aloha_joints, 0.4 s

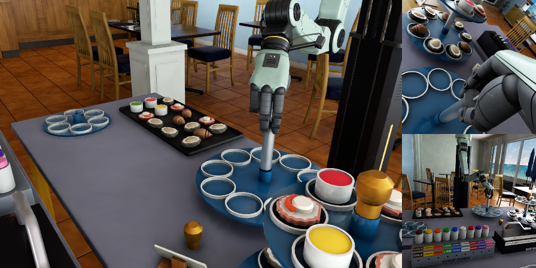R joints -35 16 97 11 -76 -17, 530 385 204, 0 1 -100, 60 80 1, 18, tips 19 36 148, 30 70 150, 8 74 150, -13 49 71. Torso joints 826. Base. Camera 903 1034 517, -27 -86 -43, -96 29 1
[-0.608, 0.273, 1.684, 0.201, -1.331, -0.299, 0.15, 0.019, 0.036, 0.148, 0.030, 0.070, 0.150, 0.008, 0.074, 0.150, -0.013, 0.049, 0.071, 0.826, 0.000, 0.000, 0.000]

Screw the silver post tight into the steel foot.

[-0.749, 0.248, 1.721, -0.226, -1.352, 0.344, 0.03, 0.024, 0.072, 0.134, 0.027, 0.051, 0.143, 0.007, 0.052, 0.139, -0.013, 0.050, 0.068, 0.826, 0.000, 0.000, 0.000]
